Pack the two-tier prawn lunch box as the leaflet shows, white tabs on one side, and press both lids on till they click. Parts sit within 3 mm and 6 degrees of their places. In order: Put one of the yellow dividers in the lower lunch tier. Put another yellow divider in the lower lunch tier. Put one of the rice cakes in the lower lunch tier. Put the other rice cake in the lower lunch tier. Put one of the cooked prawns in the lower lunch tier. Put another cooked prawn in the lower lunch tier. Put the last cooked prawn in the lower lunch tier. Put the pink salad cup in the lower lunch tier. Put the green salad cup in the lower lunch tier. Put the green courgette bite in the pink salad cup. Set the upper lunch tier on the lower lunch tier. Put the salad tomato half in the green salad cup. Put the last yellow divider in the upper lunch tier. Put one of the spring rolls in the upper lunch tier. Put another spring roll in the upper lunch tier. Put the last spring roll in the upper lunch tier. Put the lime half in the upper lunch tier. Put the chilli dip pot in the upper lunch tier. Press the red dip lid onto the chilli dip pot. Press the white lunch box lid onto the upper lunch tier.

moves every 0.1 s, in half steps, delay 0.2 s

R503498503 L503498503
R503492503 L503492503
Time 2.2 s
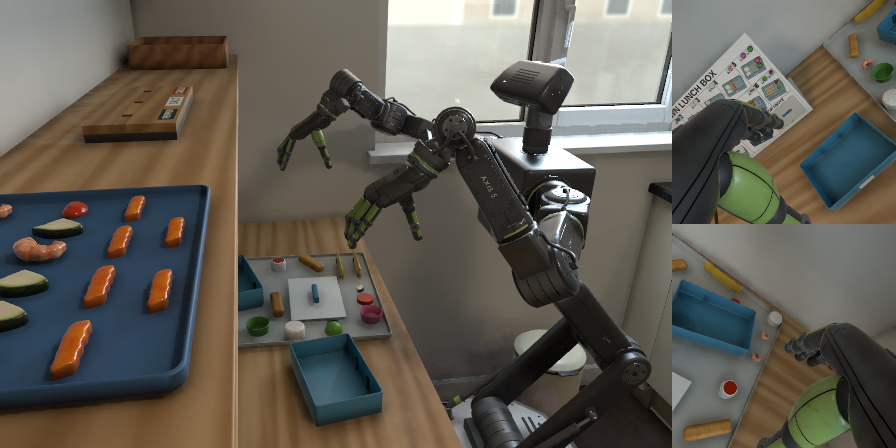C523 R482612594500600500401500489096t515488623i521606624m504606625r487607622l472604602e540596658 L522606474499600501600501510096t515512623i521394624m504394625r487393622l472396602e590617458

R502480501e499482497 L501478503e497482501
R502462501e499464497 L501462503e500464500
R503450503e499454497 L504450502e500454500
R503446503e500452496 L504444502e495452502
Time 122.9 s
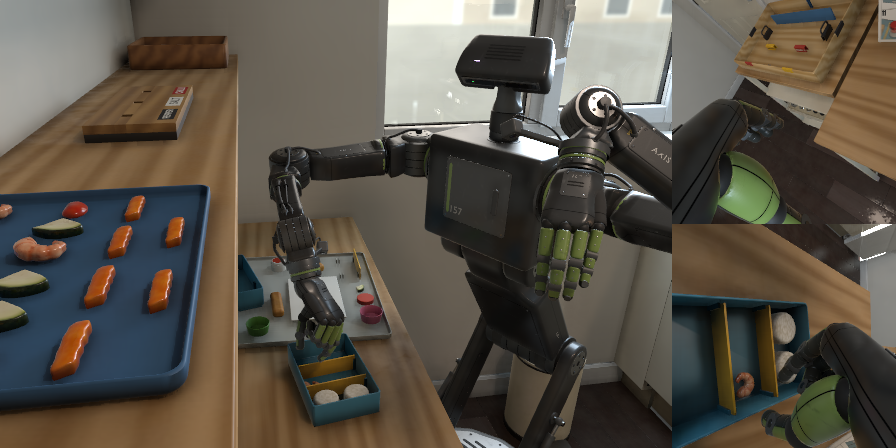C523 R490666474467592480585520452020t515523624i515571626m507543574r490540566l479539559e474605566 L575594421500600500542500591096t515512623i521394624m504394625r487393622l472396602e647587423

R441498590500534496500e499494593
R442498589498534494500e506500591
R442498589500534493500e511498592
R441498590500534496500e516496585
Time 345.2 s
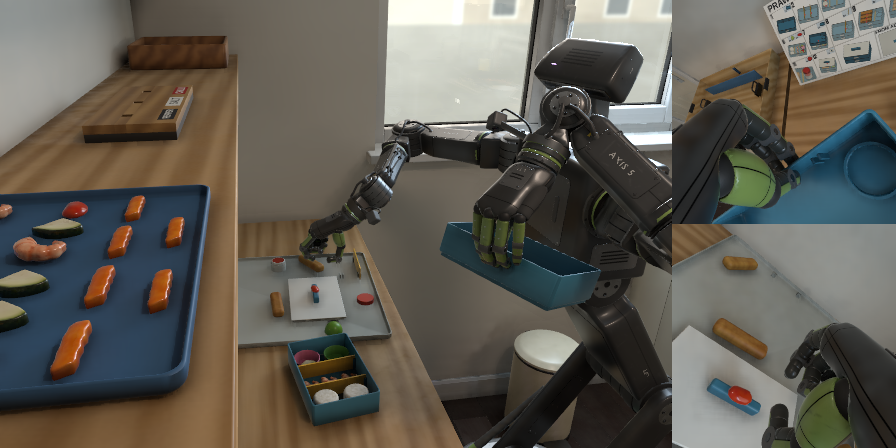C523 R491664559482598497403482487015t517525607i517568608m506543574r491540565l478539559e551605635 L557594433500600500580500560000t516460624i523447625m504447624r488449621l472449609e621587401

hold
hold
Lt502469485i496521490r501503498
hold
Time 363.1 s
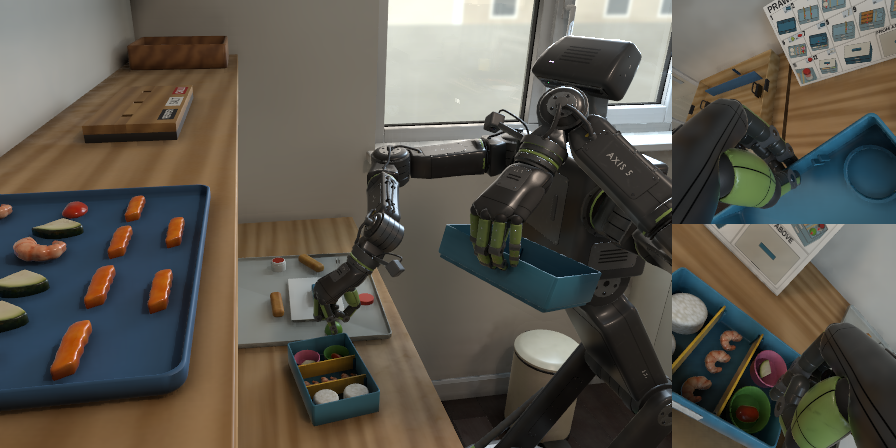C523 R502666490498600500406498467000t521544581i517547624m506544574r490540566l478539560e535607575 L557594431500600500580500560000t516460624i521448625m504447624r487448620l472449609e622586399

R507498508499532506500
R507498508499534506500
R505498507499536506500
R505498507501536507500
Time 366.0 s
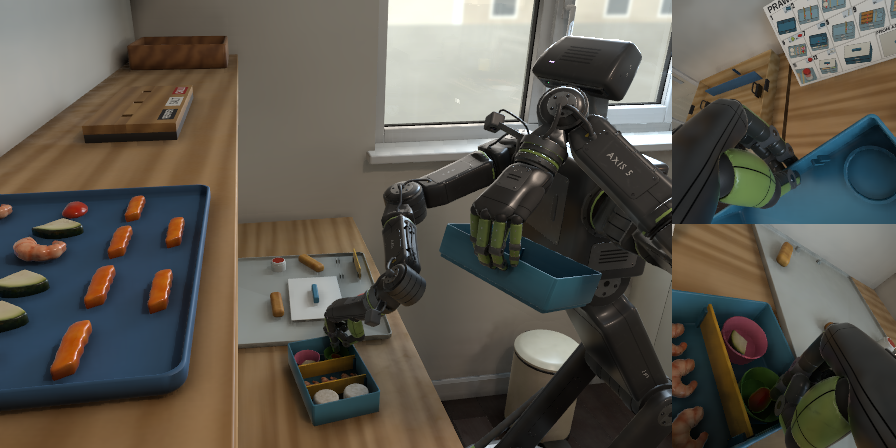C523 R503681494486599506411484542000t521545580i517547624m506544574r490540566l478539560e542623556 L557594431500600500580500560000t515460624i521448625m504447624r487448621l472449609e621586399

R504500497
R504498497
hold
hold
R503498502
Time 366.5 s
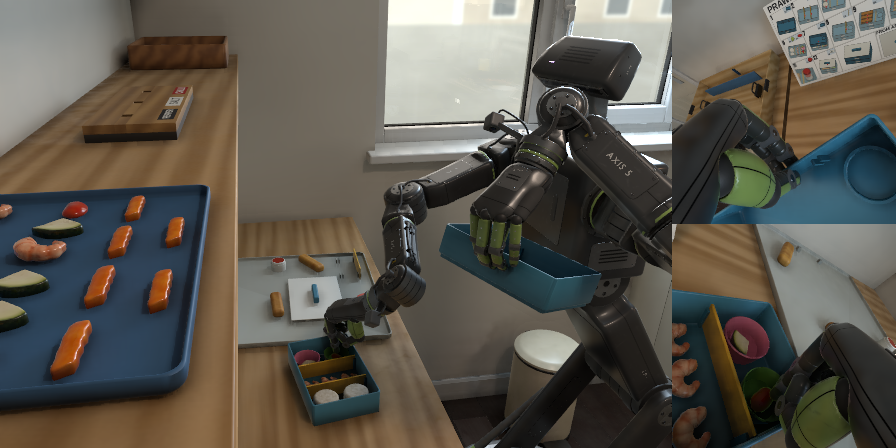C523 R503681494486599507411485542000t521545580i517547624m506544574r490540566l478539560e542623556 L557594431500600500580500560000t515460624i521448625m504447624r487448621l472449609e621586399

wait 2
R503498499
R504498497
Rt500499501
R503498502500500500500
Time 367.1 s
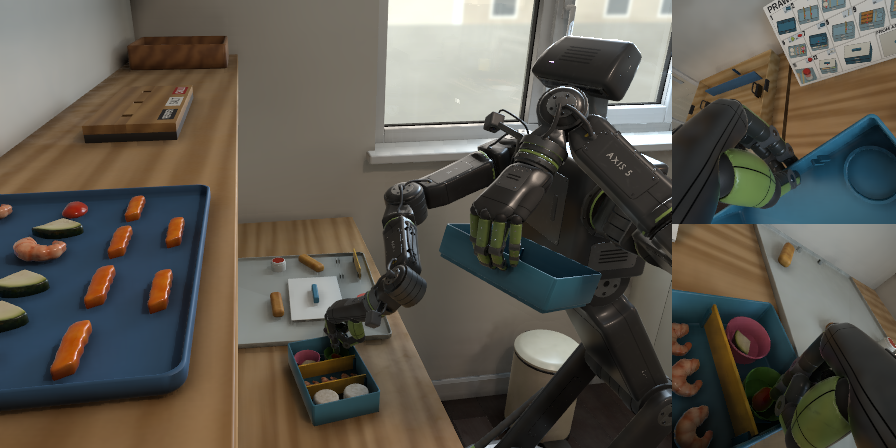C523 R503681493486599507411484542000t521545580i517547624m506544574r490540566l478539560e542623555 L557594431500600500580500560000t515460624i521448625m504447624r487448621l472449609e621586399

hold
Lt503468484r501502499
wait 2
R503498499t499498501
R502500497
hold
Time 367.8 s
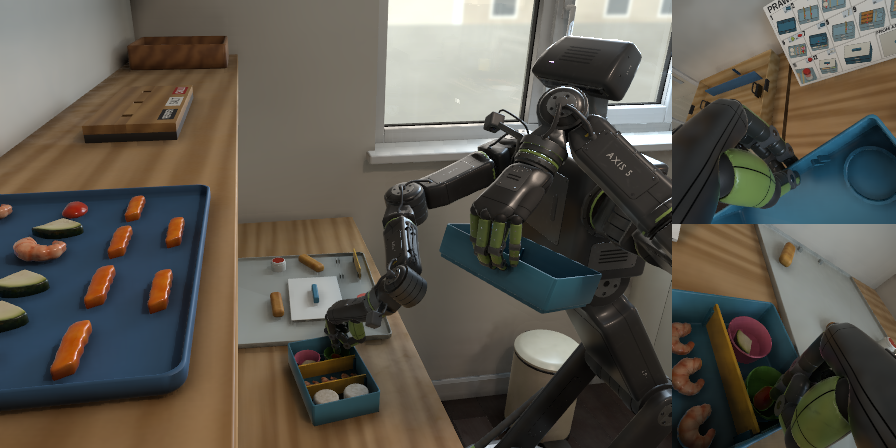C523 R504681493486599507411485542000t521544580i517547624m506544574r490540566l478539560e543623555 L557594431500600500580500560000t515460624i521448625m504447624r488448621l472449609e621586399

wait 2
R503500502t500499501
R503500499
hold
R504500500
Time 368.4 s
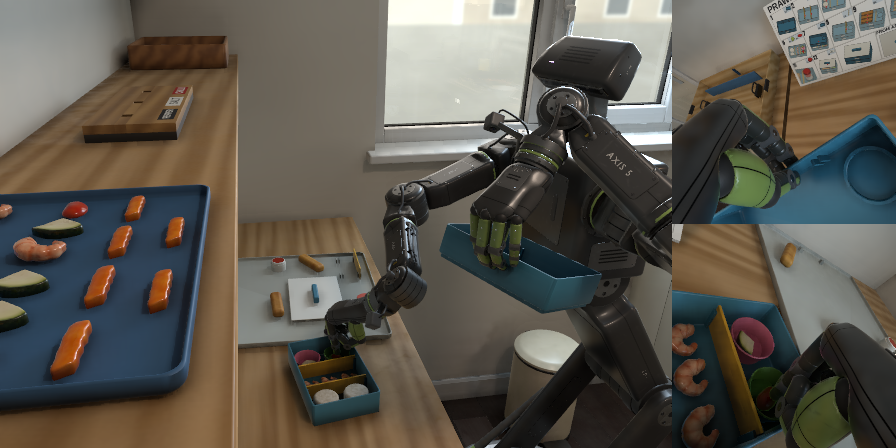C523 R503681492486599507411485542000t521544580i517547624m506544574r490540566l478539560e543623554 L557594431500600500580500560000t515460624i521448625m504447624r488448621l472449609e621586399

hold
hold
R503500499
Rt500500501
hold
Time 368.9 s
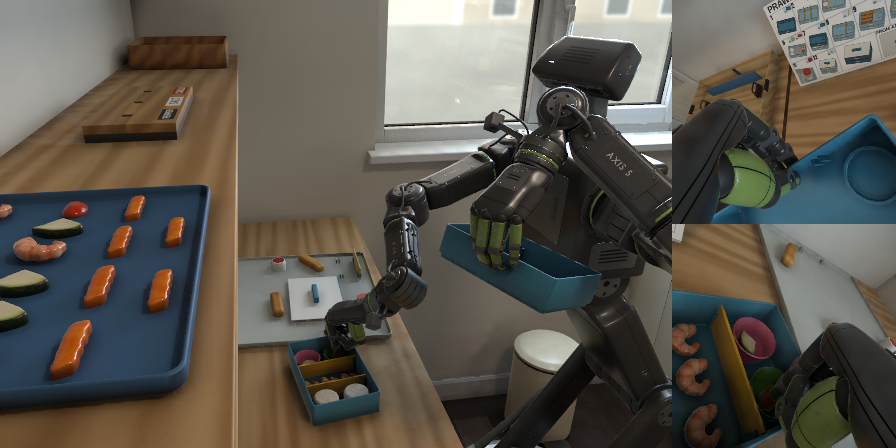C523 R504681492486599507411485542000t521544580i517547624m506544574r490540566l478539560e543623553 L557594431500600500580500560000t515460624i521448625m504447624r488448621l472449609e621586399

hold
R503492504t500499501
R502484505
R500464504
R500446504t500500499
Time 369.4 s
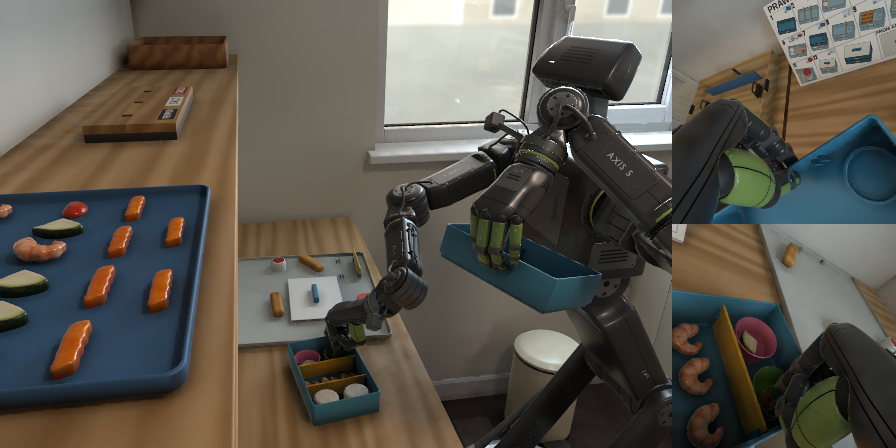C523 R504680492486599507411485542000t521544581i517547624m506544574r490540566l478539560e543623554 L557594431500600500580500560000t515460624i521448625m504447624r488448621l472449609e621586399

R500438504
R501442503
R503466504
hold
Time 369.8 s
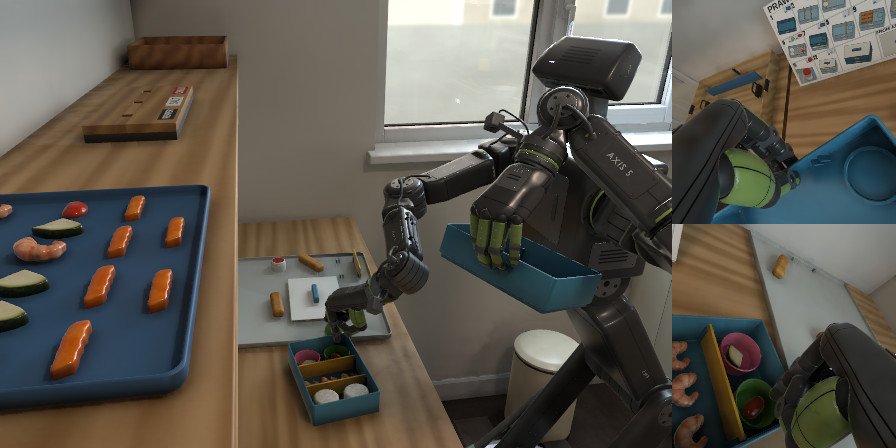C523 R503669492486599507411484542000t521544580i517547624m506544574r490540566l478539560e541618555 L557594431500600500580500560000t515460624i521448625m504447624r488448621l472449609e621586399

R501498503
hold
Ri500501500
Rt500501507i499509502
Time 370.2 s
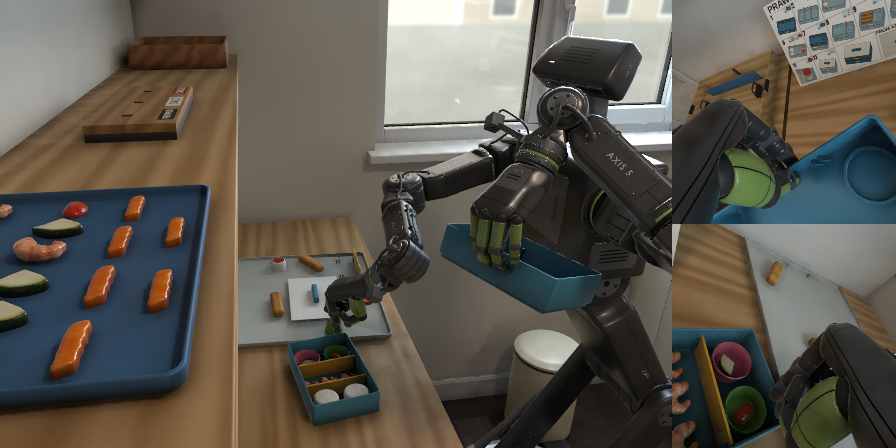C523 R503667492486599507411484542000t521544580i517547624m506544574r490540566l478539560e541617555 L557594431500600500580500560000t515460624i521448625m504447624r488448621l472449609e621586399

Rt498493528i497526505
Rt495469543i497546503
Rt495451534i498545499l501500500
Rt496452515i500535495
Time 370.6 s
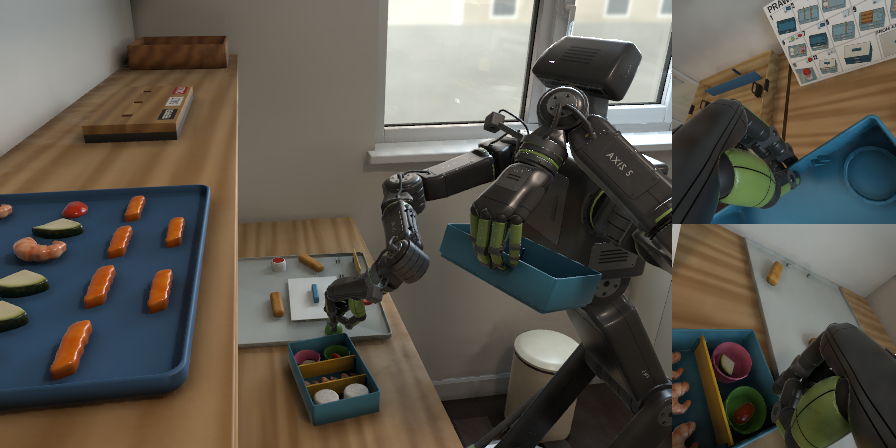C523 R503667492486599507411484542006t519536609i515571629m506544574r490540566l478539560e541617555 L557594431500600500580500560000t515460624i521448625m504447624r488448621l472449609e621586399

Rt499474501
Rt500489498
Rt500496499
hold
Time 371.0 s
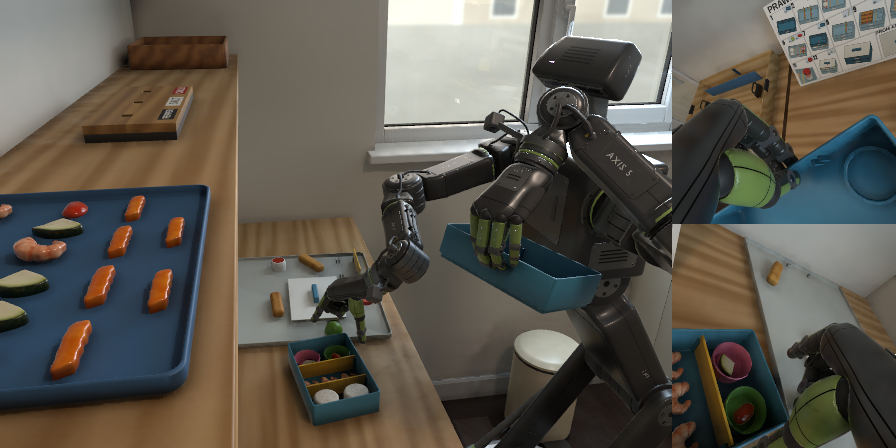C523 R503667492486599507411484542069t515491624i515605624m506544574r490540566l479539560e541617555 L557594431500600500580500560000t515460624i521448625m504447624r488448621l472449609e621586399

hold
R500512500497500494500t500514501i500491501
R497526498493500487500t500511501i500489501
R497532498492500486500t500514501i500486501e502508497
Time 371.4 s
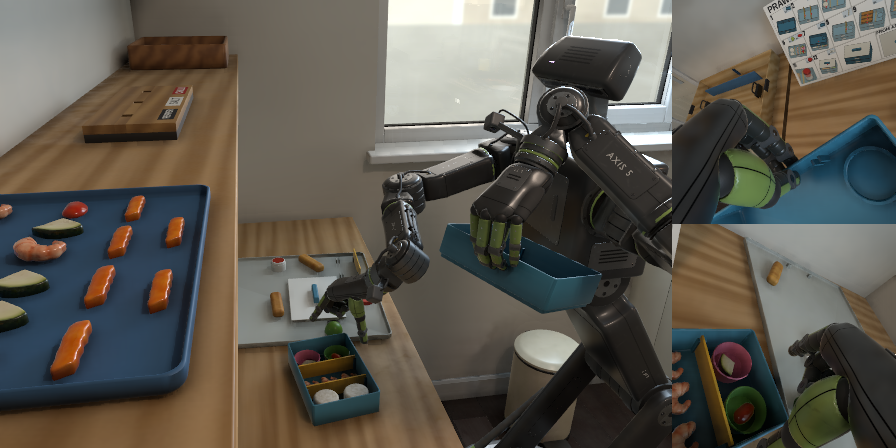C523 R503668492488599506410486542067t515491624i515603625m506544574r490540566l479539560e541618555 L557594431500600500580500560000t515460624i521448625m504447624r488448621l472449609e621586399

R497528498493500487500t500511500i500487500
R498516499t500512500i500487500
R501508503499500497500t501512500i500488500
Rt502513500i500488500
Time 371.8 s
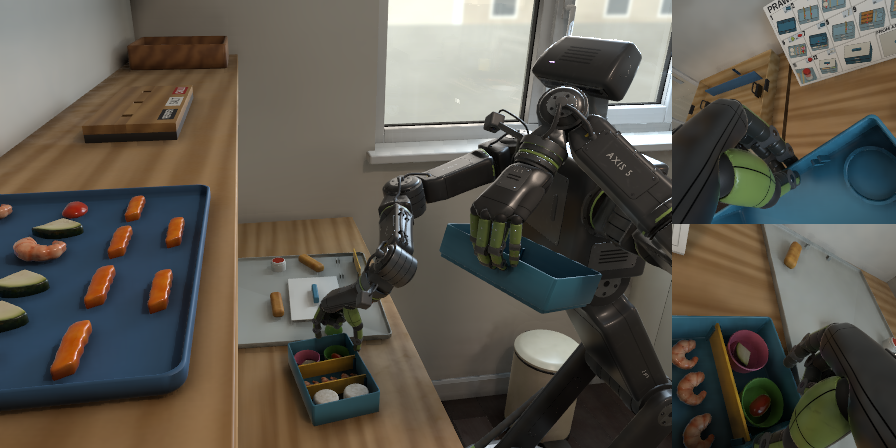C523 R503673490497600502409497542045t514504624i515584625m506544574r490540566l479539560e541619555 L557594432500600500580500560000t515460624i521448625m504447624r488448621l472449609e621586399

Rt502512500i500488500
Rt502500500i500488500
Rt502502500i500499500
Rt502507500i500499499m500500499r500501499l500501499
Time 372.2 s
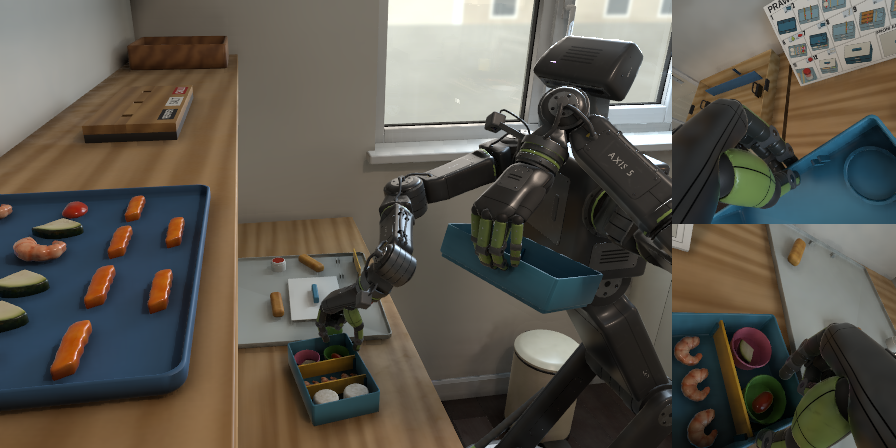C523 R503673490498600501409498542035t513507624i515570625m506544574r490540566l479539560e541619555 L557594431500600500580500560000t515460624i521448625m504447624r488448621l472449609e621586399

R500506504t502517500i501493498m500500497r500500497l501500497
Rt502519500i501490498r500500497l501500497 Lt504468483m501505498r500501500
Rm500500497r500500497l501501497
Rm500500497r500500497l501501497
